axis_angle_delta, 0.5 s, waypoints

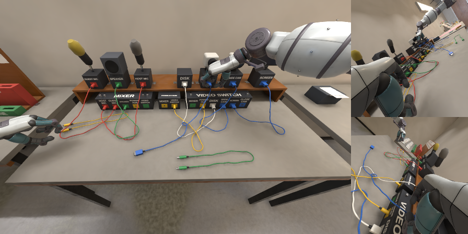R 807 -189 149, 22 10 -97, 4 99 11, 11, tips 24 36 133, 26 81 135, 8 54 93. L 550 511 67, 32 -39 -86, -54 68 -50, 9, tips 24 -37 133, 26 -79 135, 9 -54 93. Base. Head 0 45. Camera 247 0 478, 71 0 -71, 0 -100 0

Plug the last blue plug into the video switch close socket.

right position: -8.9 10.3 4.0; rotation: -0.08 0.09 0.99 31.3; gripper: 1.2; thumb: 0.0 -0.1 0.0; index: 0.0 0.1 0.0; middle: 0.0 0.0 0.0
left position: 0.0 0.0 0.0; gripper: 0.9; thumb: 0.0 0.0 0.0; index: 0.0 -0.1 0.0; middle: 0.0 0.0 0.0
base: 0.0 0.0 0.0
